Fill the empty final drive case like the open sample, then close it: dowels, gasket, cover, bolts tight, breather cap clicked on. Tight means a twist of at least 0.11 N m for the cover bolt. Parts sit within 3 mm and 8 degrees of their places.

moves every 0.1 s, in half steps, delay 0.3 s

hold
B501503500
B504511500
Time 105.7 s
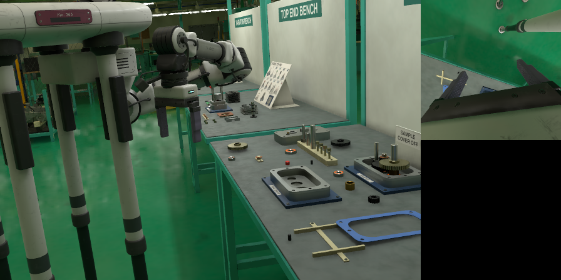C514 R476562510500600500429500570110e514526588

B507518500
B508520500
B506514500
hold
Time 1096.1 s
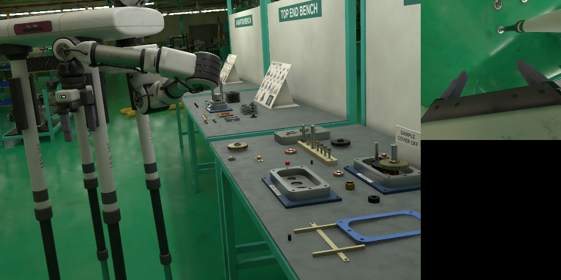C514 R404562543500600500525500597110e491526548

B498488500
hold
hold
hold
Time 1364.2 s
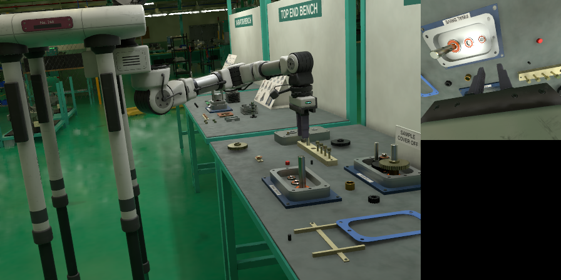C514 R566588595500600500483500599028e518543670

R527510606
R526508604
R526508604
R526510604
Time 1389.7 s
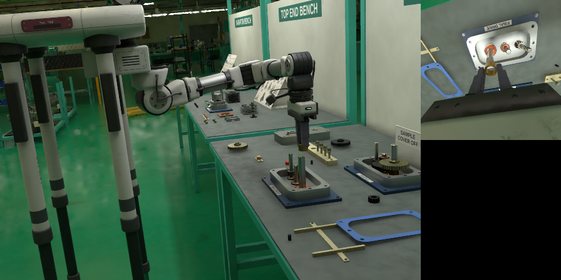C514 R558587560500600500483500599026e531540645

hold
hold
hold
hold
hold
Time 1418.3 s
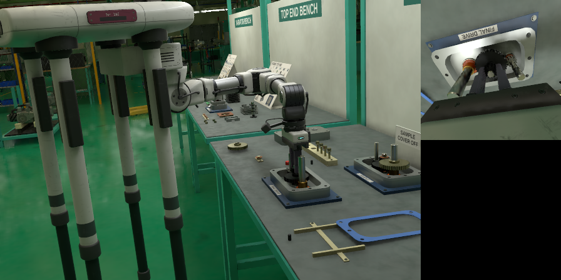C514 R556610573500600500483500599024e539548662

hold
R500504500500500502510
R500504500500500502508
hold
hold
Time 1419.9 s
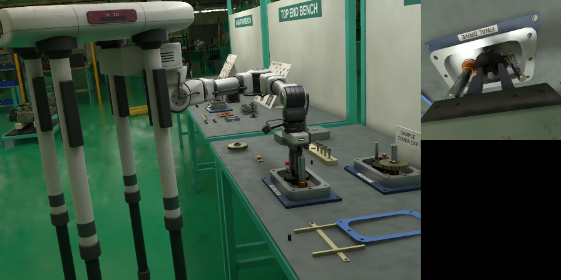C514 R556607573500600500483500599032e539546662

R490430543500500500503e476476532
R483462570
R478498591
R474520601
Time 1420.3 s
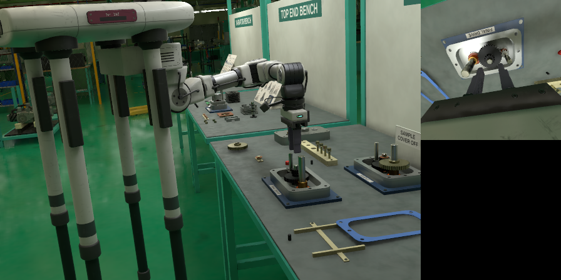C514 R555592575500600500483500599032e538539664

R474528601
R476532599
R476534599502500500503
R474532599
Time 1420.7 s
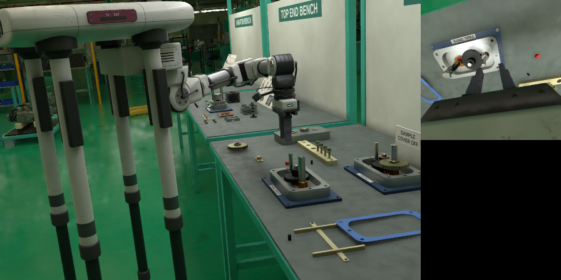C514 R550590596500600499483501599035e521542685

R474530599
R476532599
R476532599500500500503
R476532599
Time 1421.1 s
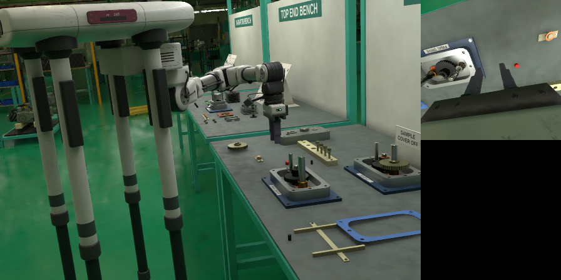C514 R545596615500600500483500599038e505546696

R476530599e390526525
R474530599502500500500e391524517
R477532593e405520508
R484540566
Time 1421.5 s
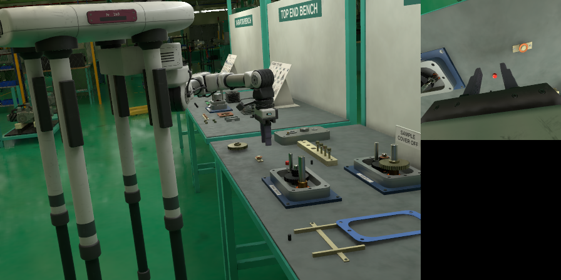C514 R539604640500600499483501599041e475553707

R492544535
R498528514
hold
hold
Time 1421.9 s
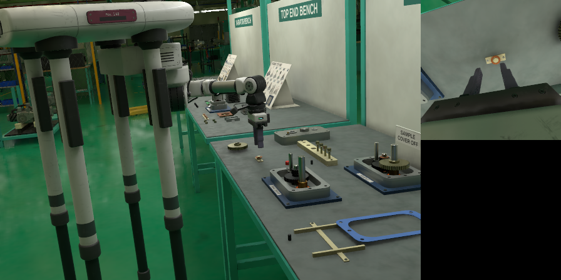C514 R534610656500600500483500599041e460557708

hold
hold
hold
hold
R500516502
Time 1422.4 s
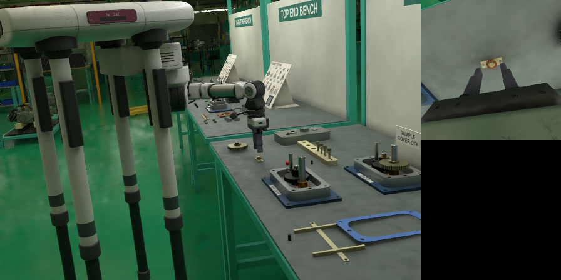C514 R534614657500600500483500599041e459558708

R502530502
R502534502
R502530502
R500516500
R500506500
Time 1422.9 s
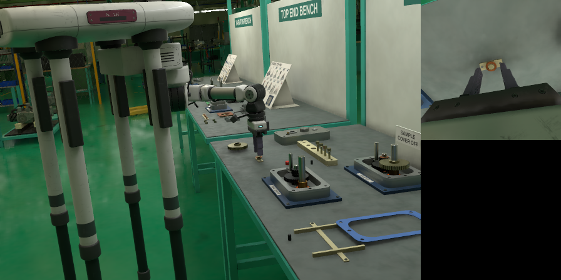C514 R534618658500600500483500599041e459559708

R500500500
R500500500500500500460
hold
hold
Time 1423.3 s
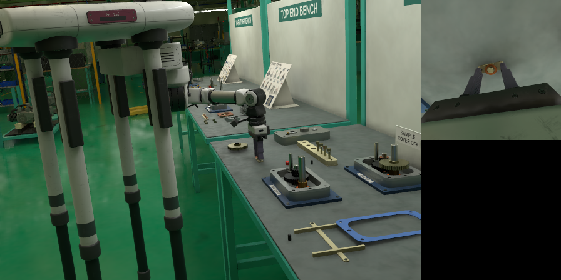C514 R534621658500600500483500599041e459561707

hold
hold
hold
hold
hold
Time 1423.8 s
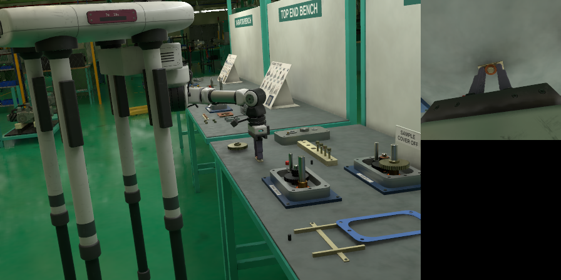C514 R534621658500600500483500599025e459561707

R501472496
R502446488e512482502
R510442457
R517452426
R523462407
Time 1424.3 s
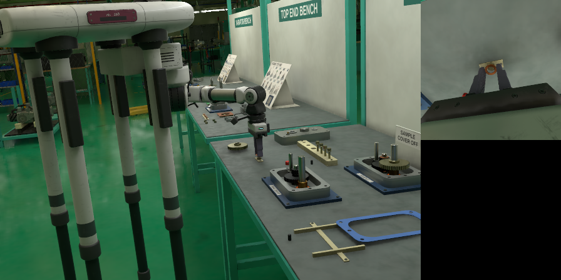C514 R534617657500600500483500599025e459560707

R524470401
R524472399
R524472399
R524472401
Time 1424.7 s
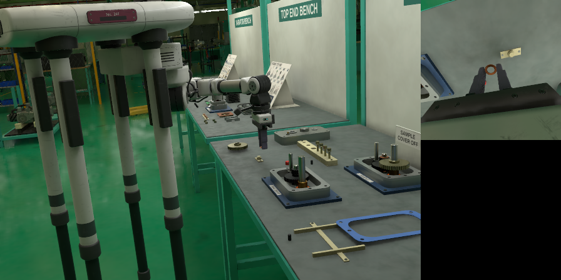C514 R539607638500600501483499599025e480554706

R524472401
R524472399e606486440
R526472399
R524472399
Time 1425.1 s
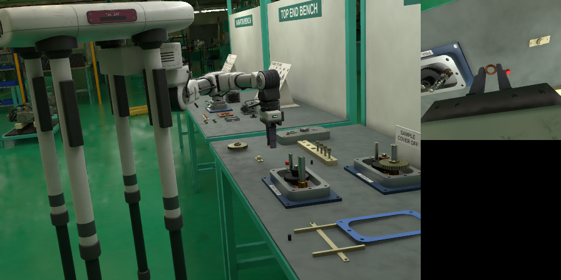C514 R544601619500600501483499599025e499551700

R524472399
R524474401
R523482403
R521508414
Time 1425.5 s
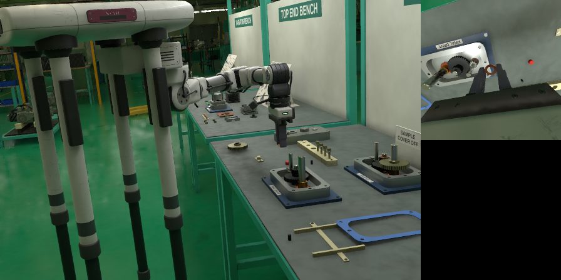C514 R549595597500600501483499599025e521547685

R517538430
R509554459
R505554485
R500534498
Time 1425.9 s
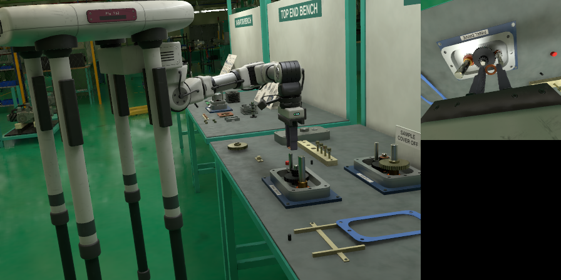C514 R555596575500600501483499599025e538544664

R500512500
hold
hold
hold
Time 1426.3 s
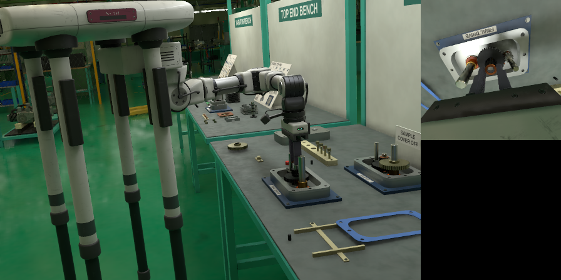C514 R555603573500600500483500599025e539547662

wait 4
R500502500
R500506500
R500508500
R500508500
R500510500
R500512500
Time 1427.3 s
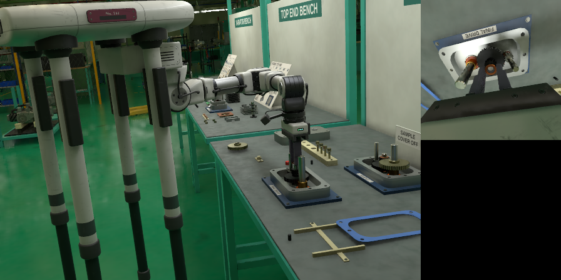C514 R556604573500600500483500599025e539548662

R498516500
R498516500
R500510500
hold
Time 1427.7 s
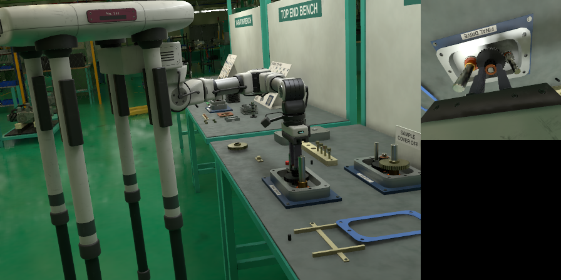C514 R556606573500600500483500599025e539549662

hold
R500502500500500502510
R500502500500500500508
hold
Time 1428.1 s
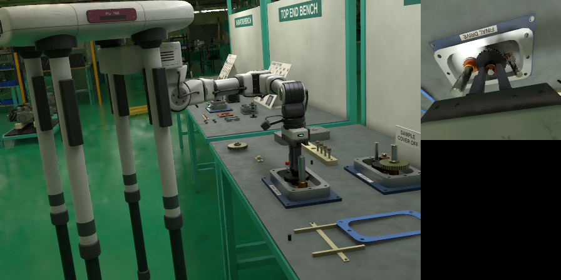C514 R555608573500600500483500599025e539550662

hold
hold
hold
hold
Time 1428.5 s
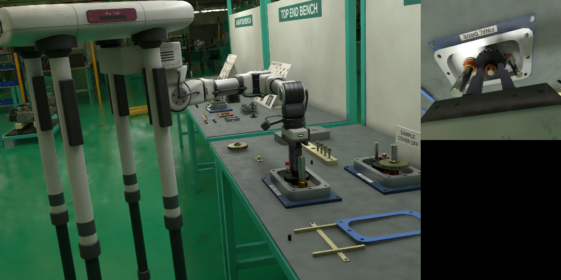C514 R555608573500600500483500599033e539550662

hold
R500474500
R500446502
R499426506e498472500
R498420514e492466509
R489430539e478470531
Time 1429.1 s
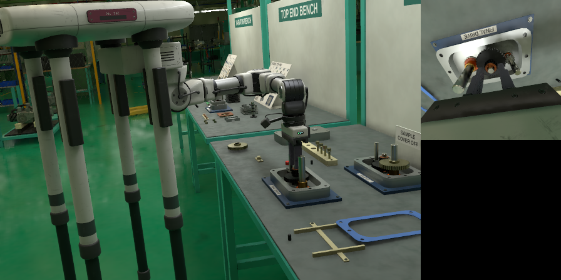C514 R555602573500600500483500599033e539547662

R481448564500498502503
R475476585
R473500595500498500500
R472514599
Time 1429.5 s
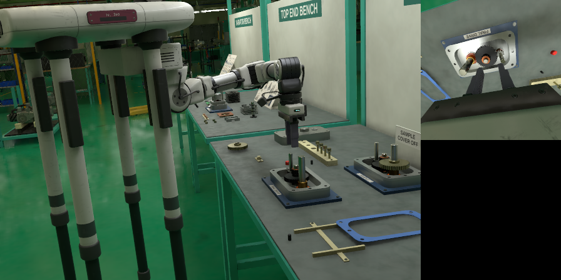C514 R553589579500600500483500599033e537542666

R472516599502498500500
R470516598
R470516598e402510570
R470516598500498500503e393510564
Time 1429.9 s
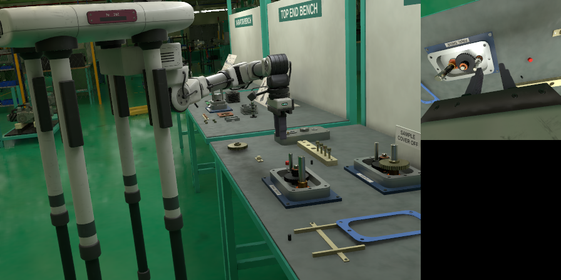C514 R547589600500600499482501598036e523543683

R470516598e386514559
R470516598502498502500
R472516599502496502505e385510539
R472516599e381506532
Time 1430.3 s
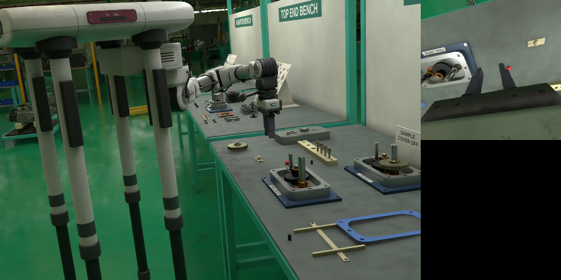C514 R540593624501600500481501598036e495547701

R470516598
R470516598502498500500
R472516599
R472516601500498500500
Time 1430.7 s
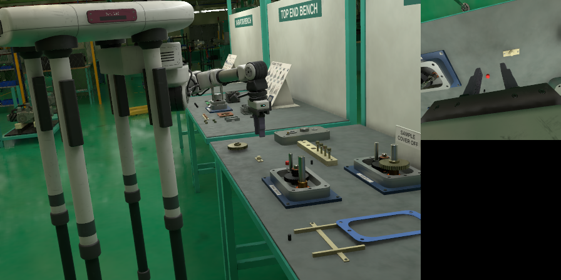C514 R534596643500600500479500598041e475549707

R472516601500498500503
R472516599
R472516599502498498504
R470516598e432514482
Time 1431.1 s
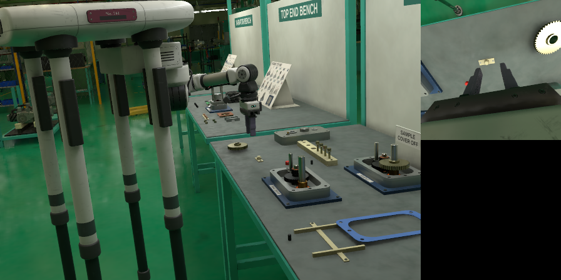C514 R526600667500600499477501597041e446554707

R470516598502498500500e446516482
R472516599
R475518593502498500500
R480528566
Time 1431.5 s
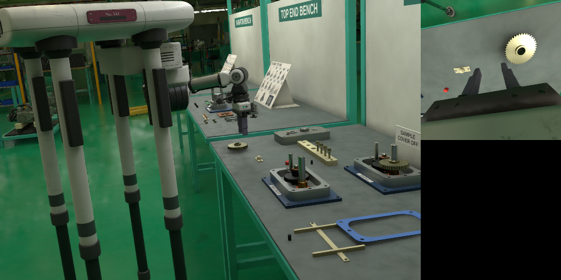C514 R521603686500600500477500597045e434556704

R490536535
R498526514
R499510504
R500500500500498500500
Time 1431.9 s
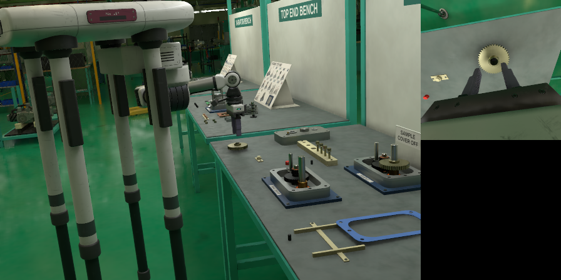C514 R515609703500600500476500597045e426559700

hold
hold
hold
hold
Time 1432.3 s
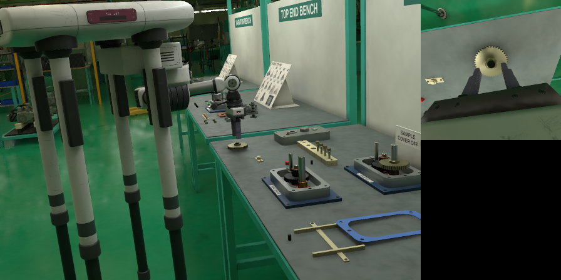C514 R515610704500600500475500597045e425560700

R500518500
R502534502
R502538502
R500532500
R500520500
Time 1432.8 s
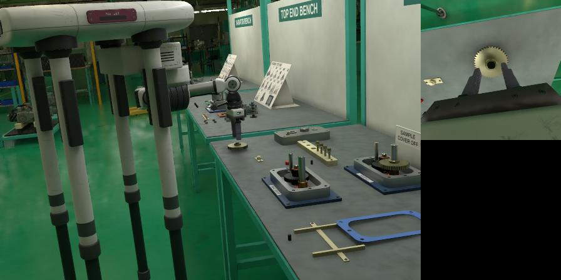C514 R515614704500600500475500597045e425561700

hold
hold
R500500500500500500460
R500500500500500500460
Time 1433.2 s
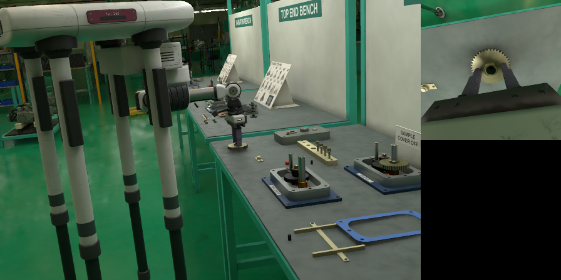C514 R516618704500600500475500597045e425563700

R500500500500500500460
hold
hold
R500500500500500500468
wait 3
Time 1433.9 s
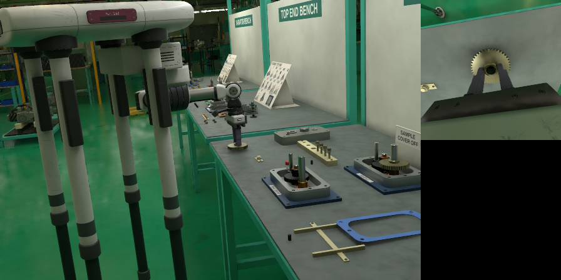C514 R516618704500600500475500597029e425563700

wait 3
R502478488e500496502
R507458471e507490505
R516456442500502500500
R523464417
R527472403500502500500
R528476401
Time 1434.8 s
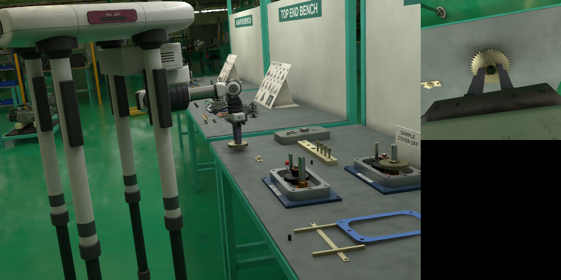C514 R517613700500600500475500597029e428562701

R528476401498502500500e562500517
R526476401
R526476401500502500500
R528476401500502500500
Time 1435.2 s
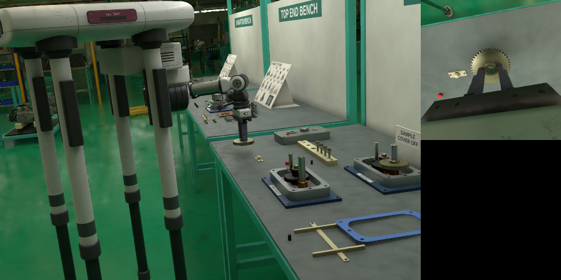C514 R523608679500600501476499597029e439560705

R528476401
R528476401498502500500
R528476401
R527476403500502500500
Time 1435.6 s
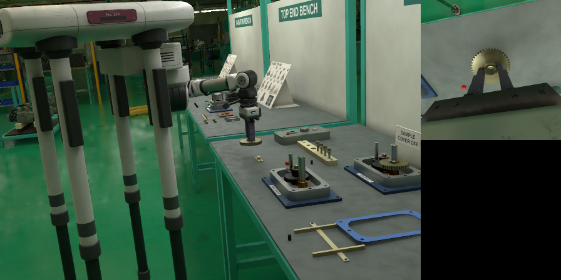C514 R529603657500600501477499597029e458557708

R525476403500502500500e620484475
R526476401e620484466
R528476401498502500500
R527476403
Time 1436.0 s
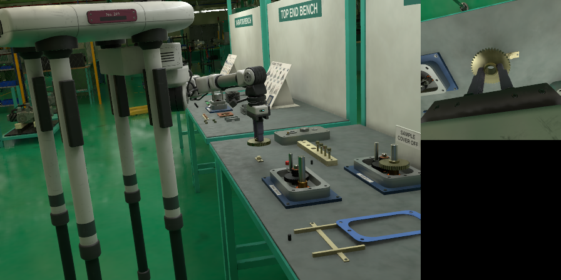C514 R535599639500600500478500598029e477553707

R527476403500502500500
R527476403500504500500
R527476403
R527476403
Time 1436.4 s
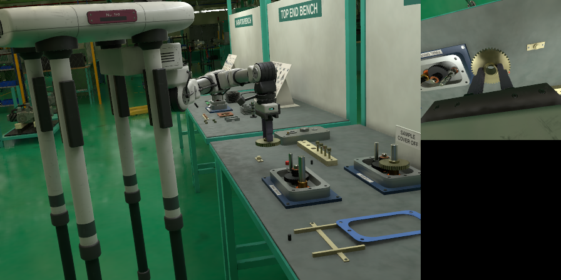C514 R541595617500600500480500598029e502549698

R528476401
R528476401500502498500
R527476403
R525476403498502500500
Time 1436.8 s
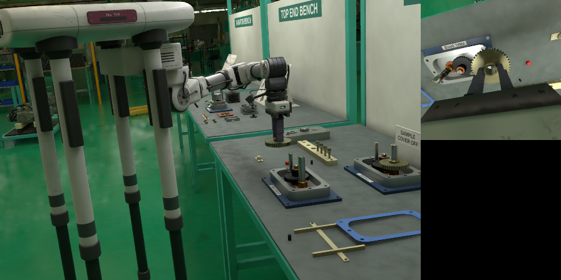C514 R547590596499600500481500598029e523543682

R525476403498502500500
R526480409
R520502434500502500500
R511522463
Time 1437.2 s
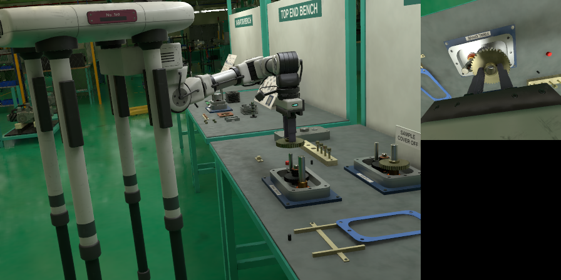C514 R553585575500600500482500598029e538538663

R504520487
hold
hold
hold
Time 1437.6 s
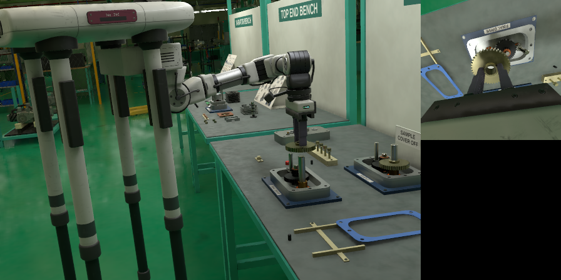C514 R558586560500600500484500599029e544537649

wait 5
R498498500
R498500500
R500502500e502512500
R500504500e502512500
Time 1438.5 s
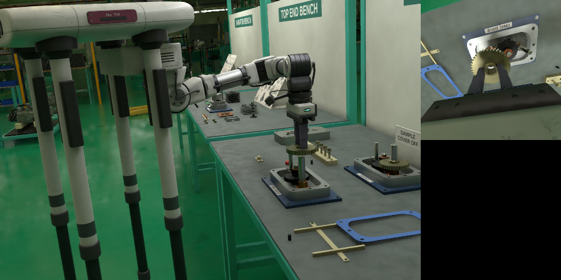C514 R558587560500600500484500599029e545537648

R500508500e500504500
R500512500
R500520500
R500528500
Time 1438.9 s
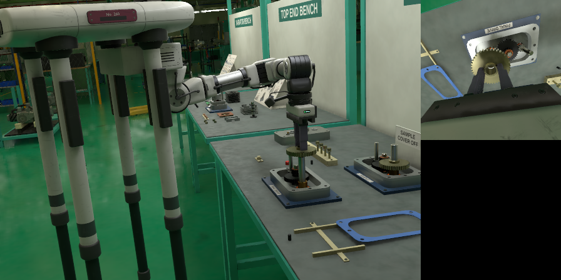C514 R558589559500600500484500599029e545539648

R500534502
R500536500
R500536500
R500534500
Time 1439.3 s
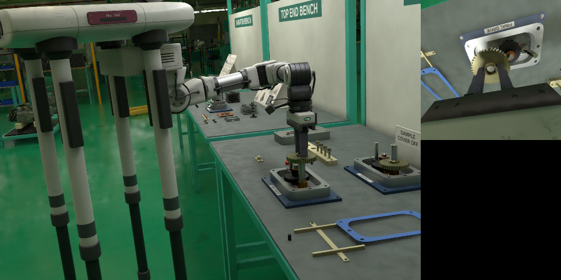C514 R558594559500600500484500599029e545541649

R500534500
R498532500
R498524500
R500516500
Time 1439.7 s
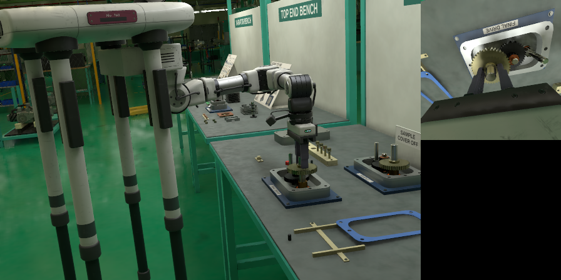C514 R558603560500600500483500599029e545545649

R500506500
hold
hold
R500504500500500500510
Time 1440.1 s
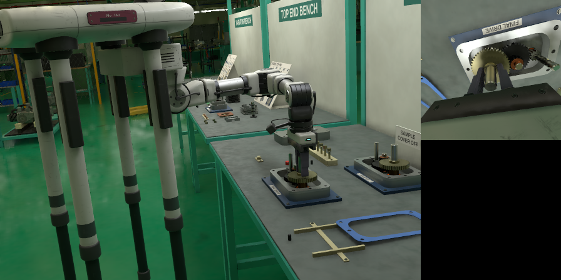C514 R558608559500600500483500599029e545548649

R500504500500500500508
hold
hold
hold
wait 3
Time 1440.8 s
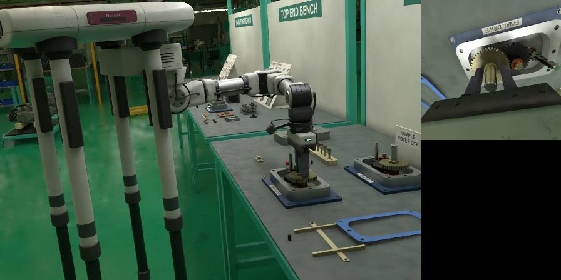C514 R558608559500600500483500599037e545548649

R500474500
R500446500
R500426500
R499418494500496500500
R493422472500484500500
R483438448500472500497
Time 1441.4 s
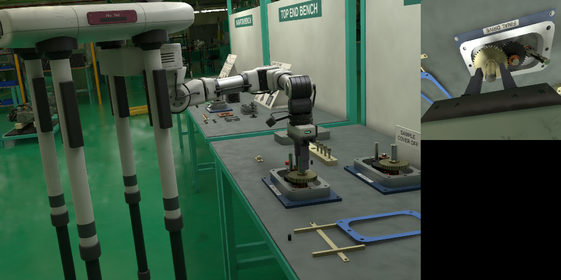C514 R558598559500600500484500599037e545543649

R476476427500458500500
R473510410500450500500e519498416
R470530403500446500500
R468538405500446500494
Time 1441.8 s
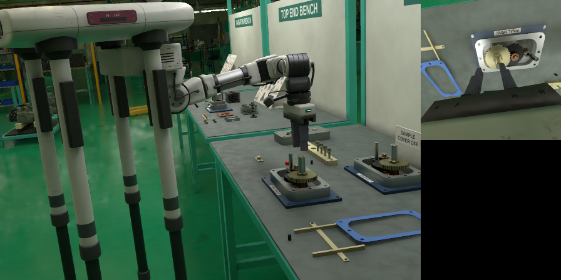C514 R555586549500600500464500593037e547535639

R470538405498446500500
R470538405498446500500
R470538405498446500500
R470536405500446500496
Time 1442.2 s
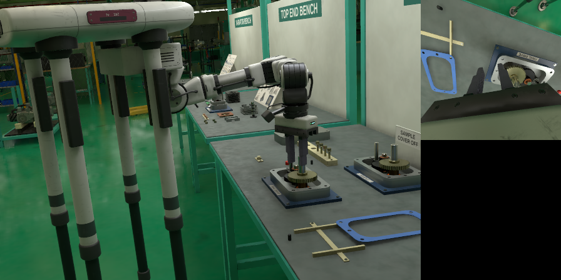C514 R548593528500600501430499571031e550537618

R470536405500446500500
R470538405498446498500
R472538408498448498500
R473538412498452500500
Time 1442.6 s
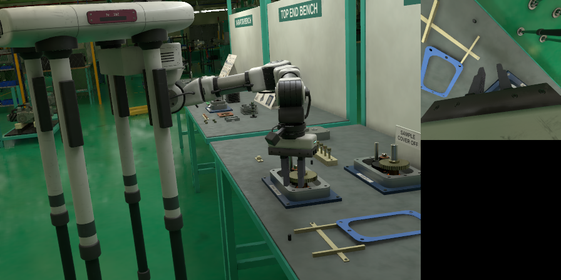C514 R542601508499600501407499538027e548540597

R481542438498464500500
R490544468498480500497
R498528489
R500510498
